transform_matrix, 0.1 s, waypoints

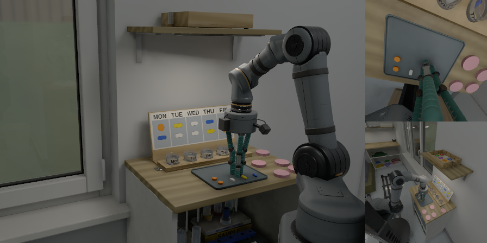R 296 -338 817, 1 0 -100, 25 -97 0, 14. Base. Camera 183 742 1253, 26 -93 -25, -96 -27 2
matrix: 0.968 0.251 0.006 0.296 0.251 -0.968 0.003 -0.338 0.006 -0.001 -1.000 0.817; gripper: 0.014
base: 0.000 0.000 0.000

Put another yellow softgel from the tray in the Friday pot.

matrix: 0.968 0.251 0.006 0.301 0.251 -0.968 0.003 -0.358 0.007 -0.001 -1.000 0.827; gripper: 0.011
base: 0.000 0.000 0.001
